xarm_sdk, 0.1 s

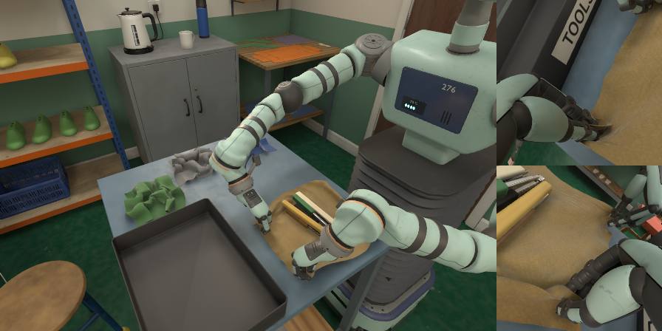R 596 -64 13, -17 1 -99, 0 100 1, 9, tips 13 26 105, 18 45 106, 4 50 104. L 598 111 26, -13 6 -99, -90 42 14, 0, tips 14 -36 106, 20 -43 106, 6 -40 106. Base. Camera 881 332 576, -42 -68 -60, -85 53 -1
right.set_servo_cartesian([595.8, -63.8, 13.0, 179.5, -9.8, -179.9])
right.set_gripper_position(99)
right.move_thumb(13.2, 26.0, 105.2)
right.move_index(17.9, 45.4, 106.0)
right.move_middle(3.7, 50.5, 104.4)
left.set_servo_cartesian([598.2, 110.8, 25.7, 172.0, -0.1, -115.0])
left.set_gripper_position(0)
left.move_thumb(14.2, -35.5, 105.7)
left.move_index(20.0, -43.0, 105.8)
left.move_middle(6.0, -40.2, 106.0)
base.move(0.0, 0.0, 0.0)

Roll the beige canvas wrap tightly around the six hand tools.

right.set_servo_cartesian([595.5, -63.1, 9.0, 179.6, -10.0, -179.9])
right.set_gripper_position(0)
right.move_thumb(12.2, 33.0, 104.6)
right.move_index(17.9, 38.9, 104.5)
right.move_middle(3.7, 47.5, 105.4)
left.set_servo_cartesian([598.6, 111.0, 25.6, 171.9, -0.2, -115.0])
left.move_thumb(15.5, -61.6, 94.9)
left.move_index(15.3, -26.2, 97.9)
left.move_middle(4.2, -31.8, 101.3)
base.move(0.1, 0.0, 0.0)
